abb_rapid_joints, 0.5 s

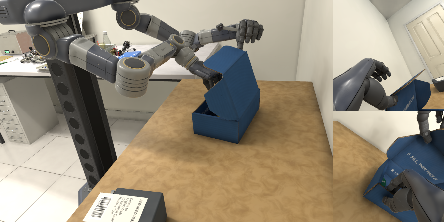R joints -3 70 -89 86 21 -93 93, 510 84 830, 20 -2 -98, 97 -9 21, 0, tips 15 38 124, 21 51 125, 4 52 125, -13 53 122, -28 54 110. L joints 35 61 -54 59 138 -65 -69, 607 74 1013, 9 -87 -49, -29 45 -84, 48, tips 15 -15 124, 21 -78 125, 4 -79 126, -12 -79 122, -27 -81 109. Torso joints 487. Base. Camera 788 -777 1246, -45 77 -46, 89 44 -12
T_ROB_R: MoveAbsJ [-2.6,70.1,-88.8,86.0,21.1,-92.7,92.8], vmax, fine, tool0;
T_ROB_R: g_MoveTo 0.0;
T_ROB_R: Set_thumb [15.3,38.2,124.3];
T_ROB_R: Set_index [20.9,51.4,125.2];
T_ROB_R: Set_middle [3.9,52.4,124.8];
T_ROB_R: Set_ring [-12.6,52.6,121.6];
T_ROB_R: Set_little [-28.0,53.9,109.8];
T_ROB_L: MoveAbsJ [34.7,60.7,-53.7,58.5,138.0,-65.3,-69.1], vmax, fine, tool0;
T_ROB_L: g_MoveTo 48.1;
T_ROB_L: Set_thumb [15.1,-15.5,124.4];
T_ROB_L: Set_index [21.5,-78.3,125.3];
T_ROB_L: Set_middle [3.9,-78.8,125.6];
T_ROB_L: Set_ring [-12.3,-79.2,122.1];
T_ROB_L: Set_little [-27.3,-80.9,109.3];
Set_torso [486.9];
Set_base [0.0,0.0,0.0];

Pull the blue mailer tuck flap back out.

T_ROB_R: MoveAbsJ [-2.4,70.1,-88.9,86.2,21.1,-92.7,92.7], vmax, fine, tool0;
T_ROB_R: g_MoveTo 0.3;
T_ROB_R: Set_thumb [19.1,66.9,110.1];
T_ROB_R: Set_index [19.4,35.7,118.1];
T_ROB_R: Set_middle [4.7,47.1,121.6];
T_ROB_R: Set_ring [-11.7,48.6,119.7];
T_ROB_R: Set_little [-27.0,51.0,108.9];
T_ROB_L: MoveAbsJ [34.8,60.7,-53.7,58.5,138.0,-65.3,-69.0], vmax, fine, tool0;
T_ROB_L: g_MoveTo 46.9;
T_ROB_L: Set_thumb [15.5,-17.3,124.3];
T_ROB_L: Set_index [21.3,-78.9,125.2];
T_ROB_L: Set_middle [4.1,-79.4,125.9];
T_ROB_L: Set_ring [-12.6,-79.6,122.0];
T_ROB_L: Set_little [-27.3,-81.1,109.3];
Set_base [-0.1,-0.1,0.0];
